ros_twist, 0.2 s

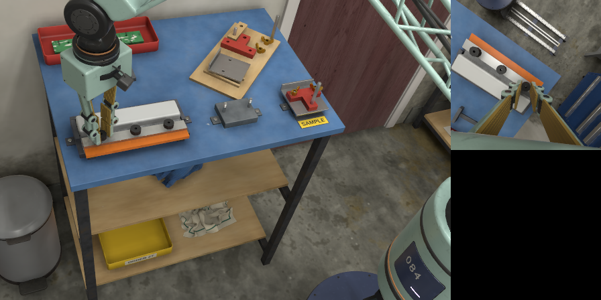R 755 -523 952, 0 0 -100, 90 45 0, 24. Camera 911 261 1869, -35 -54 -76, -91 37 15

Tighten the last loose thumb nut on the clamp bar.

twist: {linear: {x: 0.003, y: 0.003, z: 0.000}, angular: {x: 0.00, y: 0.00, z: -1.51}}
gripper: {position: 0.019}
